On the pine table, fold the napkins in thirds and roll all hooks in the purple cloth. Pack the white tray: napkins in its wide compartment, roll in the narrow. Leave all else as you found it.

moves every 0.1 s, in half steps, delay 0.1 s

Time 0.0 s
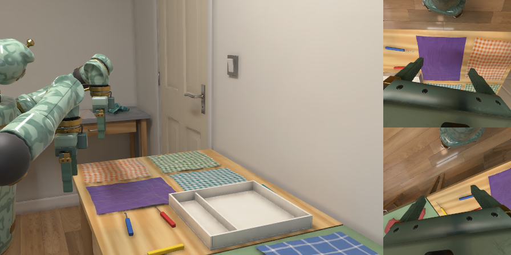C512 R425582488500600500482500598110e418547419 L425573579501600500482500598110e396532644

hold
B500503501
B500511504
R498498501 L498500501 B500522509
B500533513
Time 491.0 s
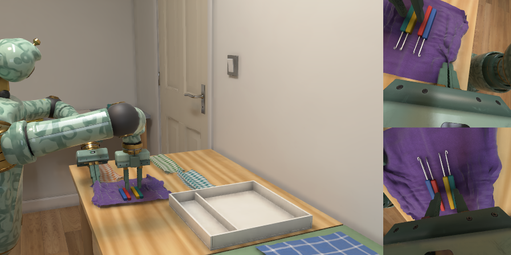C512 R452621582499600500594501535031e454548513 L414623595525579444408500460002e351566676

hold
hold
R499498498
hold
hold
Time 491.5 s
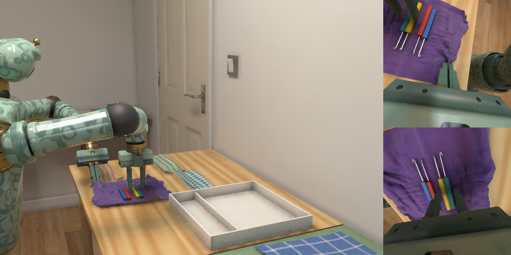C512 R453621583500600500594500535031e454548513 L414623595525579444408500460002e351566676

hold
R500502500
R500504500
hold
R500500500
R500502500
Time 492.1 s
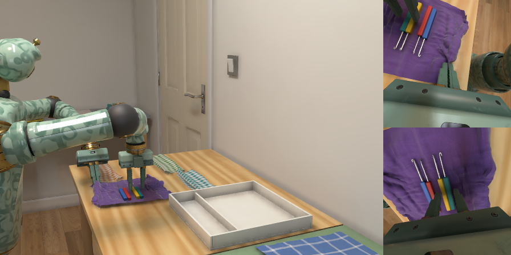C512 R453622583500600500594500535031e454549513 L414623595525579444408500460002e351566676

R500506500
R499510498
R499510498
R500508500
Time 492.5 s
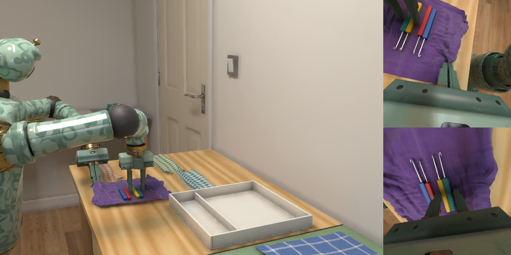C512 R453624583500600500594500535031e454550514 L414623595525579444408500460002e351566676

R500508500
hold
hold
hold
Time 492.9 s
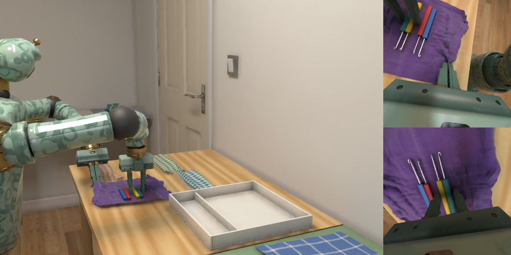C512 R453625583500600500594500535031e454551514 L414623595525579444408500460002e351566676

R499500498500500500497
R497500500
R497498500500500500497
hold
R499498498500500500497
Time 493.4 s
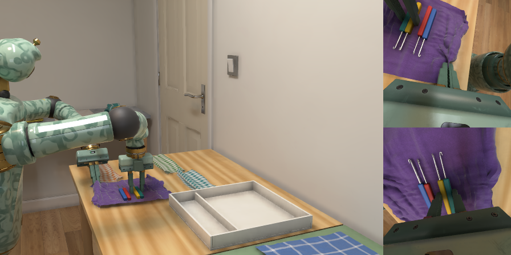C512 R453625583500600500594500535025e454551514 L414623595525579444408500460002e351566676

hold
hold
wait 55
R500498500
R500488500
